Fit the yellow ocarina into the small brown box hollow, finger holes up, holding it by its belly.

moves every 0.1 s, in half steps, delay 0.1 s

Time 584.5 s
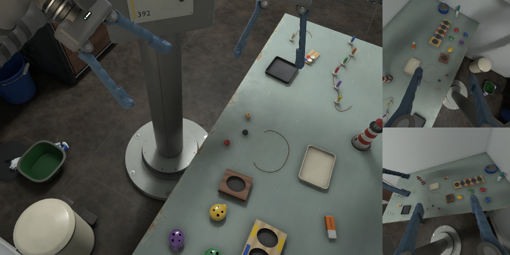C558 R483610348571565473454514412124e376622351 L546625373487587452402496519124e623610428

hold
R506512493500496500500
R514528483498488500500
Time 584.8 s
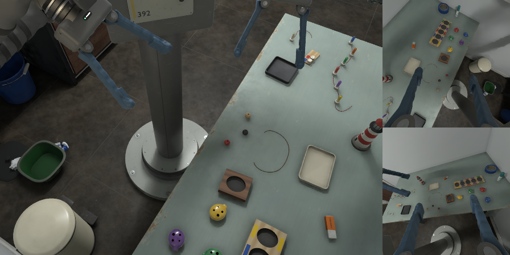C558 R483610348571565473455514412124e376622351 L546625373487587452402496519124e623610428

R524552468498480502500
R533572454496472501490
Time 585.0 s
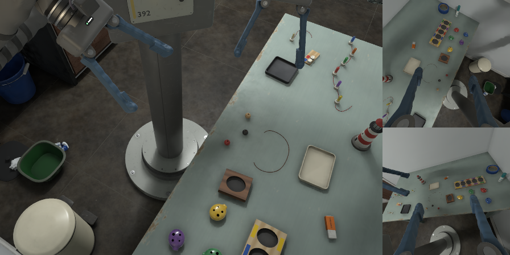C558 R485612346572565476458513410124e376624351 L546625373487587452402496519124e623610428

R541590446496466501500
R547604439493460503489
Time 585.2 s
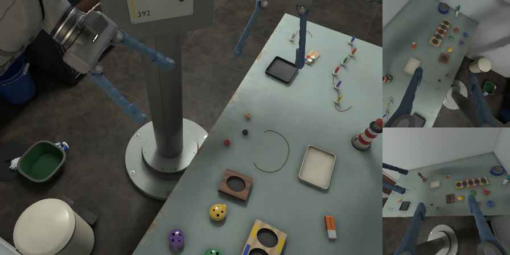C558 R487618343573565481465512407114e376628351 L546625373487587452402496519124e623610428

R551610438493458503500
R552614436493458503490
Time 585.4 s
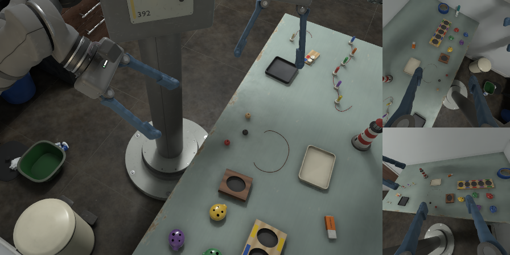C558 R491626338575566489476511404103e377633352 L546625373487587452402496519124e623610428

R551616438494458501500
R551618440494458501490
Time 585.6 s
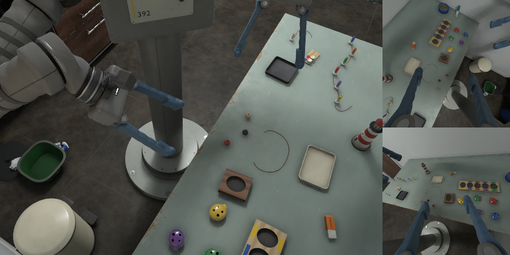C558 R496635333575566497488509401093e379638352 L546625373487587452402496519124e623610428

R550618442494458501500e558542491
R552618444493458503490e567534485
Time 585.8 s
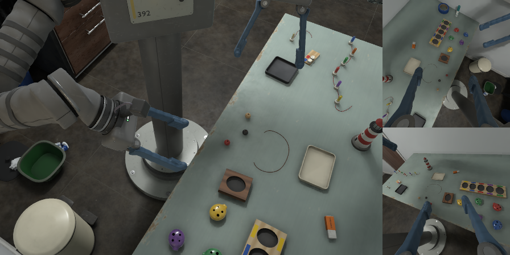C558 R500645328575566505500508400083e382642352 L546625373487587452402496519124e623610428

R551620446493458503500
R551620448491456502493
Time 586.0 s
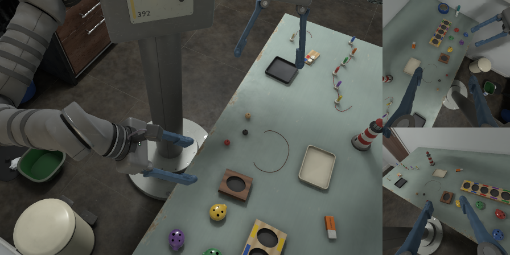C558 R504654323573567513512507401073e387645351 L546625373487587452402496519124e623610428

R550622452491456502500
R551624458491458502500
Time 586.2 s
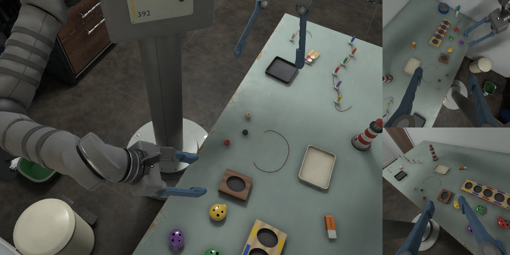C558 R508664319571567521524505403065e394646349 L546625373487587452402496519124e623610428

R551626465493458503500
R550628470491458502500
